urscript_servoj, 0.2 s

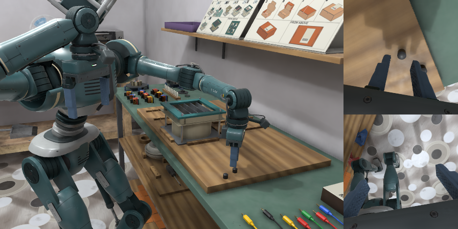R joints 113 68 -75 126 -60 113 -114, 299 -268 1099, 0 0 -100, 0 -100 0, 110. L joints 81 5 -81 47 -102 90 49, 596 58 868, 0 1 -100, 14 -99 -1, 34. Torso joints 350. Base. Camera 814 -831 1333, -43 84 -33, 89 45 1
servoj([1.9718, 1.1880, -1.3102, 2.2033, -1.0419, 1.9682, -1.9967]) # right
rq_move(0) # right
servoj([1.4200, 0.0948, -1.4213, 0.8258, -1.7807, 1.5718, 0.8621]) # left
rq_move(177) # left
set_torso([0.350])
set_base([0.000, 0.000, 0.0000])

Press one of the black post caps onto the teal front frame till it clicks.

servoj([1.4031, 0.0752, -1.4288, 0.7784, -1.7882, 1.5465, 0.8365]) # left
rq_move(186) # left
set_base([0.000, 0.000, -0.0001])
